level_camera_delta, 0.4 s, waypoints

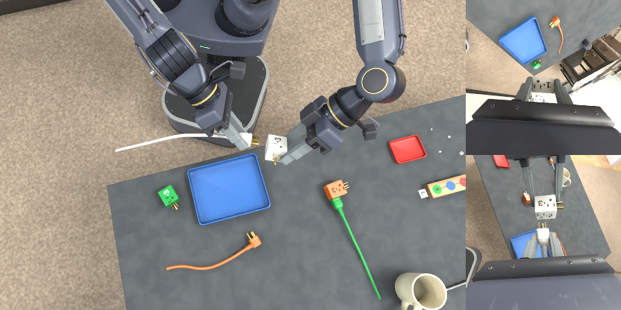R 14 673 240, 55 71 -44, -7 -48 -87, 23. L 107 679 218, -65 69 -32, -9 -49 -87, 44. Camera 936, -1 96 29, 100 1 0

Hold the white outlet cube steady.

R505501499500500500477 L499497500502499501490
